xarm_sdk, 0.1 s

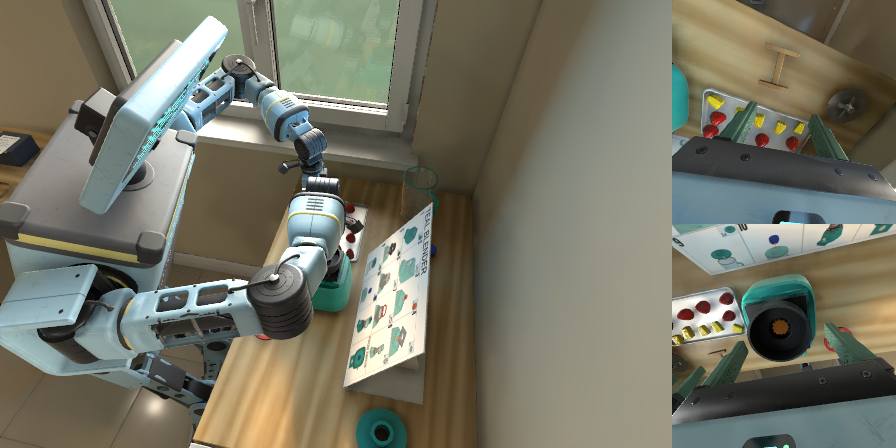R 457 55 178, 0 0 -100, -20 -98 0, 108. L 431 333 106, 1 0 -100, 11 99 1, 72. Base. Camera 447 -607 1005, 4 68 -74, 100 -5 1
right.set_servo_cartesian([457.1, 54.6, 178.3, -179.8, 0.0, -11.7])
right.set_gripper_position(832)
left.set_servo_cartesian([430.7, 332.7, 105.6, 179.7, 0.4, 173.9])
left.set_gripper_position(558)
base.move(0.0, 0.0, 0.0)

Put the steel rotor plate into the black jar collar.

right.set_servo_cartesian([458.9, 20.2, 199.3, -179.7, 0.0, -11.7])
left.set_servo_cartesian([433.6, 357.9, 99.6, 179.7, 0.4, 182.9])
left.set_gripper_position(311)
base.move(-0.1, 0.1, 0.0)
